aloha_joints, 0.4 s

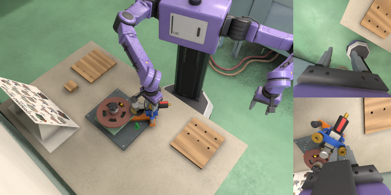R joints 109 4 70 60 84 102 39, 580 1 1012, 0 0 -100, 34 94 0, 27. L joints 117 93 77 113 -39 -129 -112, 401 451 1022, 0 0 -100, 1 -100 0, 59. Torso joints 737. Base. Camera 1121 276 1965, -50 -28 -82, -43 90 -4
[2.040, 1.622, 1.338, 1.968, -0.685, -2.258, -1.961, 0.63, 1.909, 0.075, 1.216, 1.042, 1.475, 1.780, 0.674, 0.29, 0.737, 0.000, 0.000, 0.000]

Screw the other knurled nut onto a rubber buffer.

[2.040, 1.622, 1.337, 1.968, -0.686, -2.257, -1.961, 0.63, 1.895, 0.080, 1.241, 1.041, 1.443, 1.795, 1.758, 0.00, 0.737, 0.000, 0.000, 0.000]
